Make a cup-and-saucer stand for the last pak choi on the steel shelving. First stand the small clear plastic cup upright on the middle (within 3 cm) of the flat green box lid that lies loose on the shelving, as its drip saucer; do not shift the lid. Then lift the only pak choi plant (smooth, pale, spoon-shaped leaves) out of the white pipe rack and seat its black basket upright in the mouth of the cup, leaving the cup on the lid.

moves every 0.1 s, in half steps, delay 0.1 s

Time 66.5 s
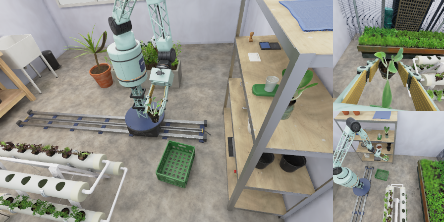C545 R464673424473557422405499532067e469511509

R606470540500476500500
R606472542500476500500
R608472542500476498500
R606472542502476498500
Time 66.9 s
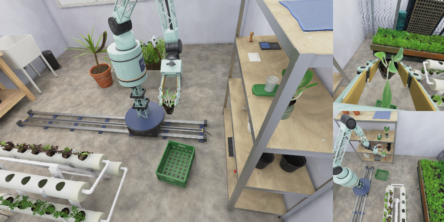C545 R486667433486557419401499516067e476505521

R606472542502474498500
R608472542500474500500
R606472542500474498500
R608474542500476498500
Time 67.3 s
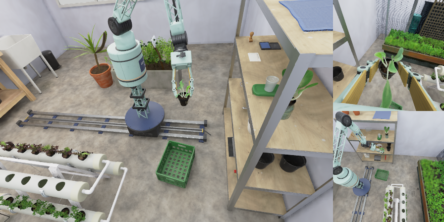C545 R507661443500557418400499500067e481500533

R606474542500476498500
R607474544502474498500
R606474542502474498500
R604474541500474498500
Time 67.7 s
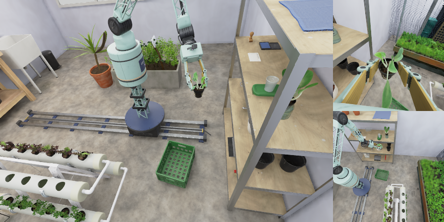C545 R529656452513557419401499483067e485497543

R608476544500474498500
R607474544500474500500
R606474542502474498500
R606474542502474498500
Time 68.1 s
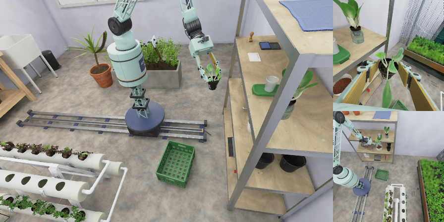C545 R551651461526557422406499467067e488495551

R606474542500474498500
R606474542500474498500
R608474538500474498500
R609476532502474498500
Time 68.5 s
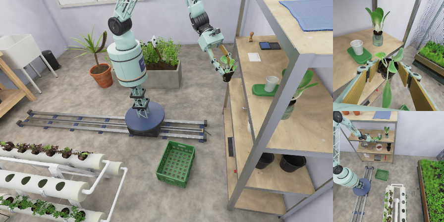C545 R573646470538557428412499452067e490494557

R614476522502476498500
R615478508500476498500
R616480489500478496500
R614484473500480496500
